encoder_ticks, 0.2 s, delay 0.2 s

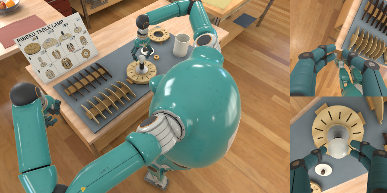R joints 74 79 -62 123 91 -85 16, 385 -260 163, 1 2 -100, 71 70 2, 50, tips 0 -34 145, 12 33 146, -12 33 147. L joints 53 86 -18 112 -80 93 -42, 428 335 298, 22 -19 -96, 10 -97 22, 12, tips 0 15 146, 12 -14 147, -12 -14 147. Torso joints 476. Base. Camera -58 484 953, 28 -51 -81, -86 -51 2
2889,2947,1345,3444,3085,1082,2228,50,0,-34,145,12,33,146,-12,33,147,2648,3032,1848,3325,1141,3109,1575,12,0,15,146,12,-14,147,-12,-14,147,476,0,0,2048

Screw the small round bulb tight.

2876,2938,1361,3438,3085,1067,1608,51,0,-35,145,12,33,146,-12,34,147,2648,3031,1847,3325,1141,3109,1575,12,0,15,145,12,-14,147,-12,-14,147,475,0,0,2048
